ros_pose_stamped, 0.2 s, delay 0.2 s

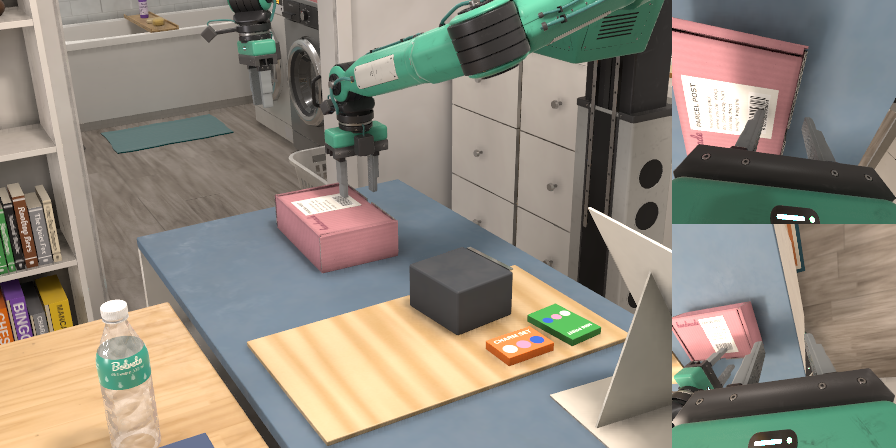R 620 -236 228, 0 14 -99, -3 -99 -14, 53. L 517 -19 88, 0 1 -100, -100 2 0, 50. Base. Camera 1187 1378 676, -37 -84 -39, -90 42 -5
right_pose: {position: {x: 0.6197, y: -0.2360, z: 0.2278}, orientation: {x: -0.998, y: 0.016, z: -0.001, w: 0.069}}
right_gripper: {position: 0.0530}
left_pose: {position: {x: 0.5171, y: -0.0186, z: 0.0878}, orientation: {x: -0.699, y: 0.715, z: 0.003, w: 0.002}}
left_gripper: {position: 0.0503}
base: {forward: 0.0000, left: 0.0000, turn_left: 0.000}

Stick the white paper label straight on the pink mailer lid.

right_pose: {position: {x: 0.6189, y: -0.2358, z: 0.2283}, orientation: {x: -0.998, y: 0.016, z: -0.002, w: 0.068}}
left_pose: {position: {x: 0.5112, y: -0.0184, z: 0.0731}, orientation: {x: -0.699, y: 0.715, z: 0.004, w: 0.001}}
base: {forward: -0.0001, left: 0.0000, turn_left: 0.000}
